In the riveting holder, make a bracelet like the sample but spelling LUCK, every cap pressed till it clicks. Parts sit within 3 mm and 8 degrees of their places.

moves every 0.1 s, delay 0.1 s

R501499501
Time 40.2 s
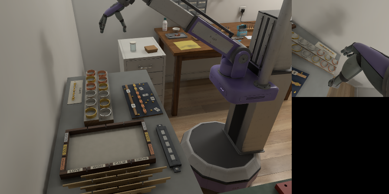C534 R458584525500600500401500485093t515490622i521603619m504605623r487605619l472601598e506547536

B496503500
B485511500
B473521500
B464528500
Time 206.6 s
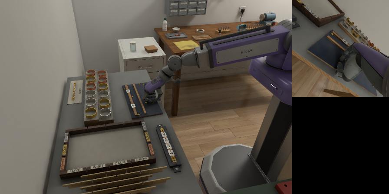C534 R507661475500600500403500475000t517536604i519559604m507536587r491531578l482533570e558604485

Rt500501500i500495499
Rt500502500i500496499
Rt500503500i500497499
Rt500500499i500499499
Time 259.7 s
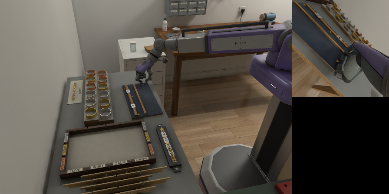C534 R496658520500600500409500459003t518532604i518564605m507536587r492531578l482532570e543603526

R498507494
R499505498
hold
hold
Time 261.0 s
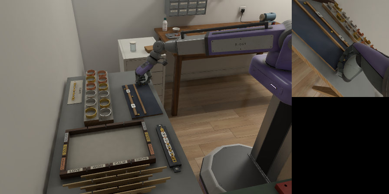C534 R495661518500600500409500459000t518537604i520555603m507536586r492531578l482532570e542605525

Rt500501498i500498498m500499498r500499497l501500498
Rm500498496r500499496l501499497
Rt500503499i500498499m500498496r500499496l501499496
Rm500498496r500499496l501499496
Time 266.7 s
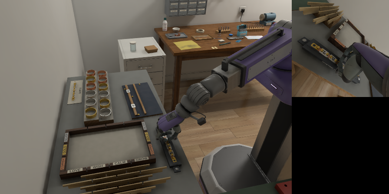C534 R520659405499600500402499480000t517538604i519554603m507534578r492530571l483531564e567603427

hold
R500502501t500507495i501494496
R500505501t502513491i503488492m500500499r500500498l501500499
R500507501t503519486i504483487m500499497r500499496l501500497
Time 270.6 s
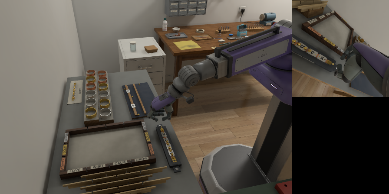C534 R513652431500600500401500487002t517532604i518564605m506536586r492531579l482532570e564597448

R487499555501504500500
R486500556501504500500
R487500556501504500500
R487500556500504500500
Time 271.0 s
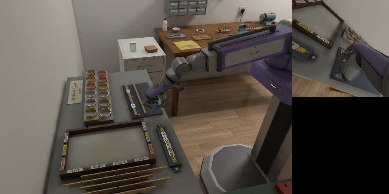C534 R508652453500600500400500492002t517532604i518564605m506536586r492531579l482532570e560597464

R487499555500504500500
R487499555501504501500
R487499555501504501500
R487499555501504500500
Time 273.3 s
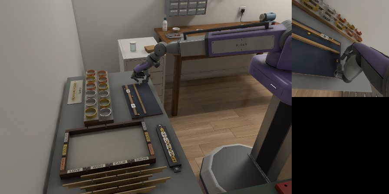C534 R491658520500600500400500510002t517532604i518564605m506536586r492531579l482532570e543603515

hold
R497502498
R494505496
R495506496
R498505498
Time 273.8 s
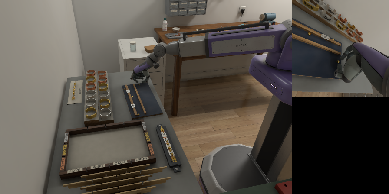C534 R490659520500600500400500510002t517532604i518564605m506536586r492531579l482532570e542604514

R501503500
hold
hold
hold
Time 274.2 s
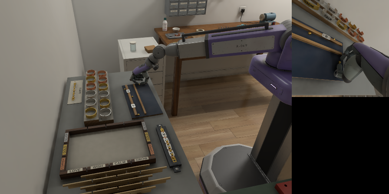C534 R490661519500600500400500510002t517532604i518564605m506536586r492531579l482532570e542605514

Rt500503500i500497500
Rt500505500i501496499
Ri501495499
Ri501495499
Ri500496499
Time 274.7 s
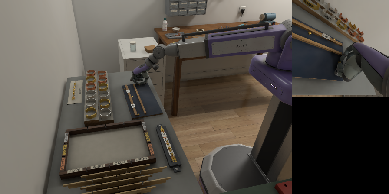C534 R490661519500600500400500510000t517537604i519559604m506536586r492531579l482532570e542605514

Rt500501500i500496499
Rt500502500i500496499
Rt500503500
Rt500500499i500499500
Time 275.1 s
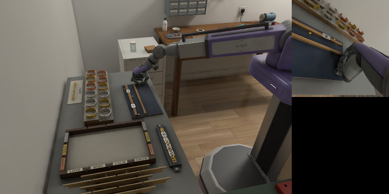C534 R490661519500600500400500510000t517538604i519555603m506536586r492531579l482532570e542605514

Rt500501498i500498498m500499498r500500497l500500498
R500499500m500499496r500499496l501499497
Rt501502499i501497499m500498496r500499496l501499496
R500497500m500498496r500499496l501499497
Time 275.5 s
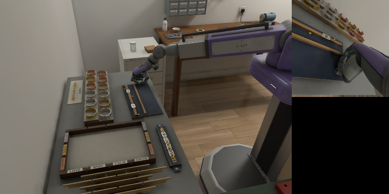C534 R490661519500600500400500510000t517538604i519555603m507535584r492531576l482531568e542605514

R501495500m500499496r500499496l501500497
R501492500i500498498r500499496
R501488500
R500489501
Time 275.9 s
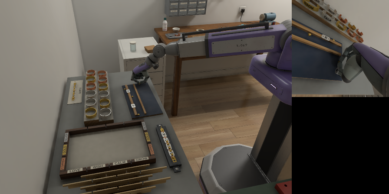C534 R490659519500600500400500510000t518538604i520555603m507534580r492529572l483531564e542604514

R500493501
hold
R501499500
hold
R501499499
R502495496500499500500
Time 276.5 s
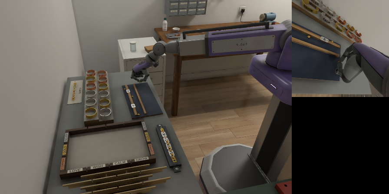C534 R490657519500600500400500510000t518538604i520555603m507534579r492529572l483531564e542602514

R503491490500497500500
R507488477500496500500
R510489464500496500500
R513492454500497500500
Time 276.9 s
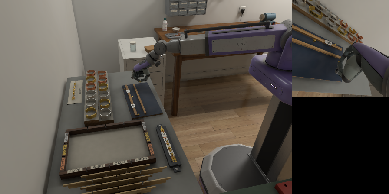C534 R491654513500600500400500506000t518538604i520555603m507534579r492529572l483531564e543599511

R514495448500496500500
R515498446500496500500
R515499446500496500500
R515499446499496500500
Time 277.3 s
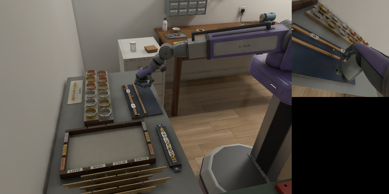C534 R497652493500600500400500501000t518538604i520555603m507534579r492529572l483531564e548598496

R515499446499496500500
R516499446499496500500
R515500447500496500500
R515500447500496500500
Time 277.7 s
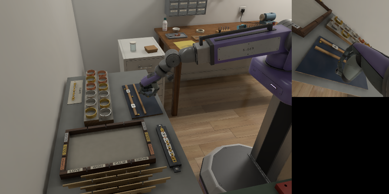C534 R502652472500600500400500496000t518538604i520555603m507534579r492529572l483531564e554597480

R515499446499496499500
R516499446499496499500
R515499446499496500500
R515500447499496500500
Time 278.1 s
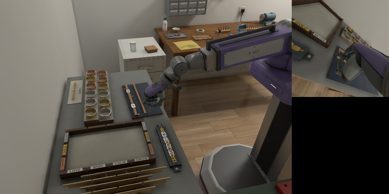C534 R508652451500600501400500491000t518538604i520555603m507534579r492529572l483531564e559597464

R515499447499496500500
R515499448499496500500
R515500447499496500500
R514502448499496500500
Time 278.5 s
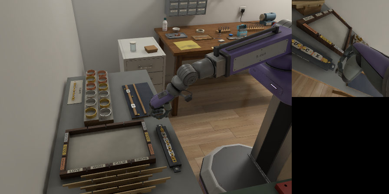C534 R514652430500600500401500486000t518538604i520555603m507534579r492529572l483531564e563597448

R513505453500496500500
R511507463500496500500
R508508475499496500500
R504507487
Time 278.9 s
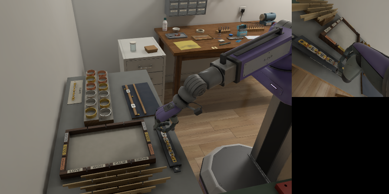C534 R518654412499600501402500481000t518538604i520555603m507534579r492529572l483531564e566599434

R502505495
hold
hold
R500499502t499503498i500498499m500500499r500500498
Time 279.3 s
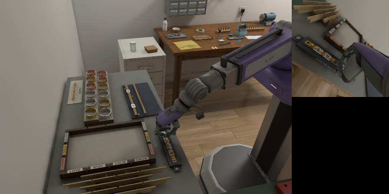C534 R519656410499600500402499479000t518538604i520555603m507534579r492529572l483531564e567601431

hold
hold
hold
hold
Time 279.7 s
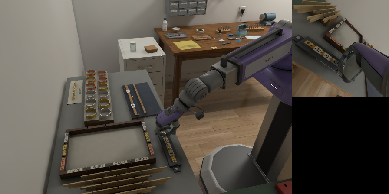C534 R519656410500600500402499479000t517538604i519555603m507534579r492529571l483531564e567601432

R500499502
hold
hold
hold
R500502501
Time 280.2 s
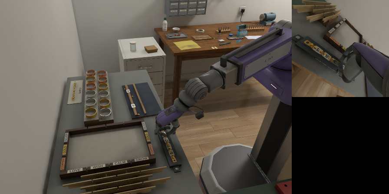C534 R519656410500600500402499479000t517538604i519555603m507534579r492529571l483531564e567601432

R500505501
R501506501
R501504501
R501502501
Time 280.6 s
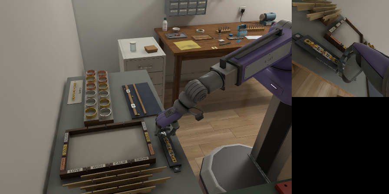C534 R519658410500600500402500479000t517538604i519555603m507534579r492529571l483531564e567602432

hold
hold
R500502501t501504498i501496498
R500505501t502510494i502491494
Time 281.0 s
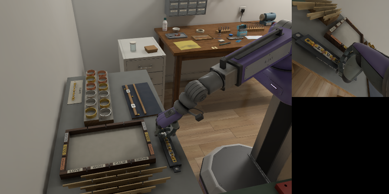C534 R519659410500600500402499479000t517538604i519555603m507534579r492529571l483531564e567603432

R500507501t503516489i503485489m500499498r499500497l501500499
R500509501t504519487i504483487m500499496r500499496l501500497
R500511501m500499496r500499496l501500496
R500512501i504483487m500499496r500499496l501500497
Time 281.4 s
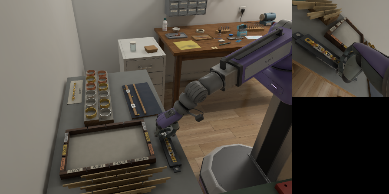C534 R519659410499600499402499479000t517539603i520555602m507533576r492529569l483531561e567604432

R500512501501500499500m500499496r500500496l500500497
hold
R500508501m500500497r500500497
R500505501
R500502501
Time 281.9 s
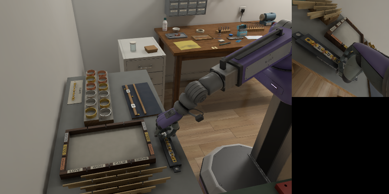C534 R519659410499600499402499479000t517539603i520555601m507532571r492528565l483531558e567604432

R500500501
hold
hold
hold
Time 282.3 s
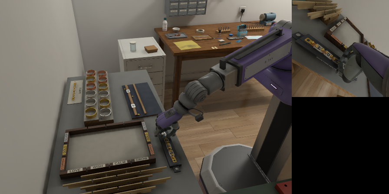C534 R519659410500600500402500479000t516539604i519555603m507532570r492528565l483531557e567603432

Rt502510494i502491494
Rt500500499i500500499r500500501
Rt500499500i500501500r500500501
Rr500500499
R500500502t500498501i500501501r500500499
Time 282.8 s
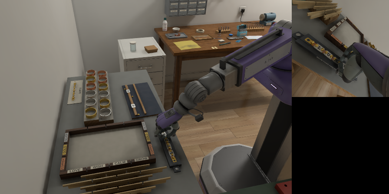C534 R519659410500600500402500479000t516538603i520555602m507532570r493528565l483531557e567603431

Ri499502501
Rt500494501i499506502m500500501r500500501l500500501
R500500501i498510503m500502505r499501506l500501504
Rt501496500i498510503m500502507l500501506
Rt501499500i499504501m500500509r499500506l500501509
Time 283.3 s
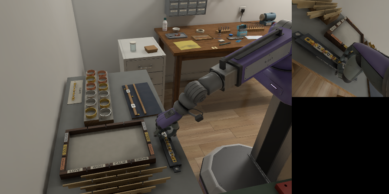C534 R519659410500600500402500479000t516533604i519561604m507533572r492528567l483531559e567603432

R500498501i500499500m499502509r499502507l500500505
R500496501m499502506
R501494501m500503505r500502504l500501502
R501493501m500501503l500501505
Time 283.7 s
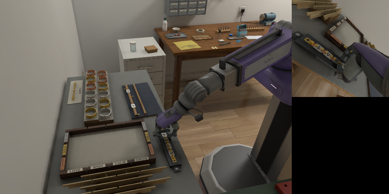C534 R519659410500600500402500479003t517532604i518564605m506535582r491530575l482531566e567603432

R498490505500504500500
R492486512500511500500m500500502
R486485521500517500500
R482488528500519500500
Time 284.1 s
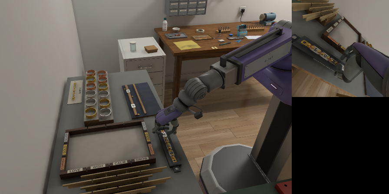C534 R518655412500600500401500485003t517532604i518563605m506536585r491531578l482532570e566600432

R479493533500519500500
R477496535500519500500
R481498528500527500500
R490499516500542500500
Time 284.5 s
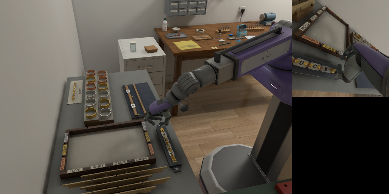C534 R510652424500600500401500511003t517532604i518563605m507536586r491531578l482532570e560598435

R497499505501555500500
R500499500501560500500
R496499507501552500500
R487499519501537500500
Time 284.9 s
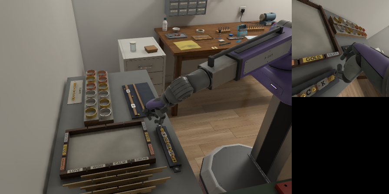C534 R507652428500600499428501569003t517532604i518563605m507536586r491531578l482532570e551598424

R480500531501525500500
R477502535501520500500
R478504534501519499500
R479507531500519499500
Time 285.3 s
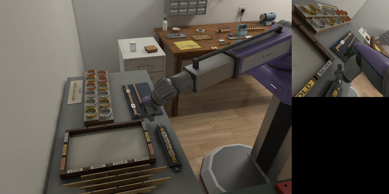C534 R500652437499600500462500593003t517532604i518563605m507536586r491531578l482532570e537598424

R483509526500518500500
R488511520500517500500
R493510512501513500500
R497507506500507500500
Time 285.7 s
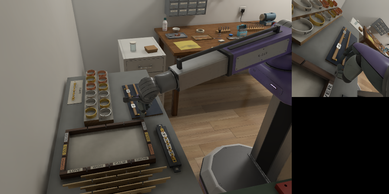C534 R493656447500600500486500599003t517532604i518563605m507536586r491531578l482532570e524601430

R500503502
hold
hold
hold
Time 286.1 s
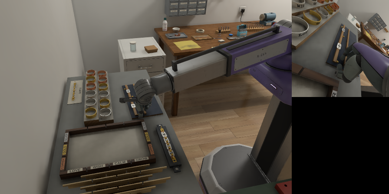C534 R492658449500600500493500600003t517532604i518563605m507536586r491531578l482532570e521603430

R498503502
R496506504
R497507504
R499504502
R501502501
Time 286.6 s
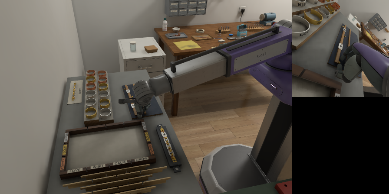C534 R491660449500600500492500600003t517532604i518563605m507536586r491531578l482532570e520605431

hold
hold
hold
Rt500504500i500497499
Rt500505500i501495499
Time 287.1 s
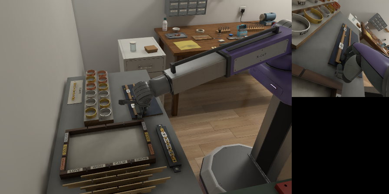C534 R491661449500600500492500600002t517532604i518563605m507536586r491531578l482532570e520606431

hold
Rt500503500i500495499
Rt500501500i500496499
Rt500497500i500496499
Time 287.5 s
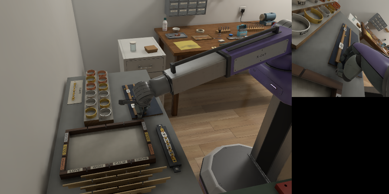C534 R491661449500600500492500600000t517537604i519557604m507536586r491531578l482532570e520606431

Rt500498499i500499500
Rt501502499i501498499m500500499r500500498l500500499
Rm500499496r500499496l501499497
R500498501t500503499i500498499m500498496l501499496
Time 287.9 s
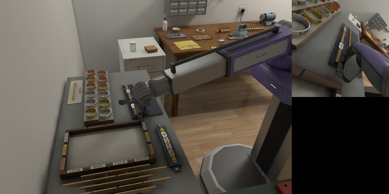C534 R491661449500600500492500600000t518536604i520555603m507536586r491531578l482532569e520606431

R500496501t500502499i500498499m500498496r500499496l501499496
R501495501t500502499m500499496r500499496
R501492501r500499496
R501488501t500502499i500498499l501500499
